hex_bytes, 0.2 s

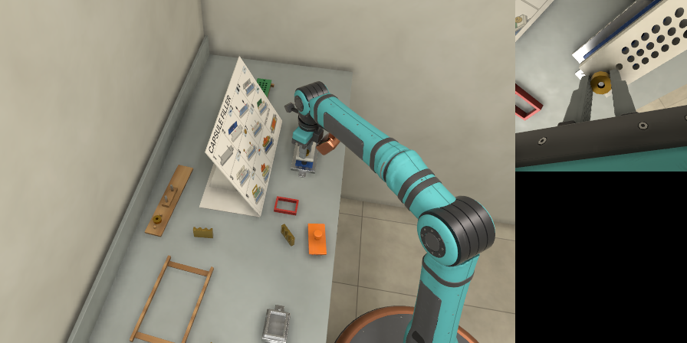R 159 1112 1001, 0 100 0, 57 0 82, 23. Base. Camera 1185, 0 77 64, 100 -1 0

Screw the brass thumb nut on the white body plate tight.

800800800800800887E0D800800800
